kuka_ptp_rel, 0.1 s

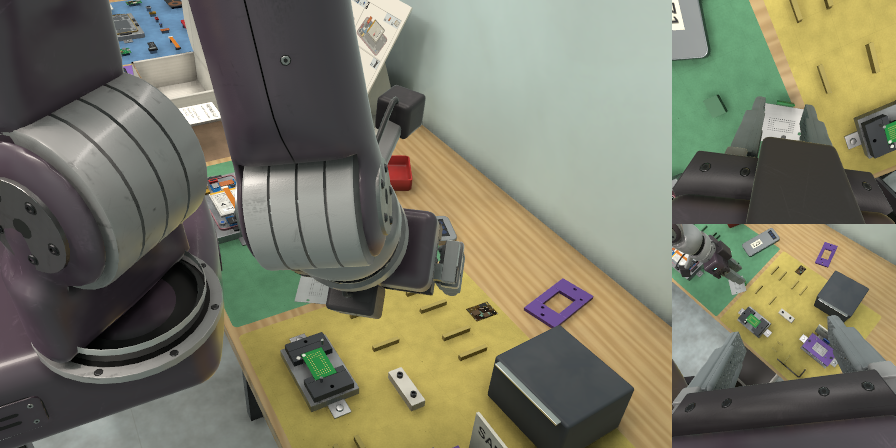R joints 52 -11 34 146 72 45 11, 262 -202 331, 48 47 -74, 75 -66 6, 94. L joints -6 27 77 78 -23 -24 -3, 365 121 51, 30 -19 -94, -54 -84 0, 42. Torso joints 862. Base. Camera 52 -545 674, 34 72 -60, 90 -43 0

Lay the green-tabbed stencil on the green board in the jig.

R: PTP_REL {A1 -0.04, A2 0.05, A3 -0.01, A4 -0.05, A5 0.01, A6 0.00, A7 0.03}
L: PTP_REL {A1 -0.42, A2 1.52, A3 -0.05, A4 -1.39, A5 0.44, A6 -0.06, A7 -0.02}
